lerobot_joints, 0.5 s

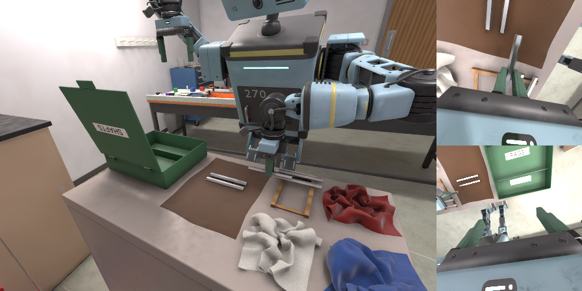R joints 19 134 39 119 141 -89 47, 338 -268 396, 0 0 -100, 0 -100 0, 110. L joints 108 32 -96 118 79 -84 -4, 403 102 59, 0 0 -100, -100 1 0, 13. Torso joints 416. Base. Camera 946 226 420, -78 -44 -44, -47 88 -5
{"right_j1.pos": 18.8, "right_j2.pos": 133.9, "right_j3.pos": 38.6, "right_j4.pos": 119.0, "right_j5.pos": 140.6, "right_j6.pos": -88.6, "right_j7.pos": 46.6, "right_grip.pos": 100, "left_j1.pos": 107.9, "left_j2.pos": 32.2, "left_j3.pos": -96.3, "left_j4.pos": 117.8, "left_j5.pos": 79.5, "left_j6.pos": -84.1, "left_j7.pos": -4.0, "left_grip.pos": 12, "t1.pos": 416.3, "forward.pos": 0.0, "left.pos": 0.0, "turn_left.pos": 0.0}

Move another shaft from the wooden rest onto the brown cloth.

{"right_j1.pos": 18.9, "right_j2.pos": 133.8, "right_j3.pos": 38.6, "right_j4.pos": 118.9, "right_j5.pos": 140.7, "right_j6.pos": -88.7, "right_j7.pos": 46.6, "right_grip.pos": 100, "left_j1.pos": 107.8, "left_j2.pos": 15.4, "left_j3.pos": -95.8, "left_j4.pos": 106.6, "left_j5.pos": 80.5, "left_j6.pos": -84.7, "left_j7.pos": 1.5, "left_grip.pos": 8, "t1.pos": 415.7, "forward.pos": 0.0, "left.pos": 0.0, "turn_left.pos": 0.0}
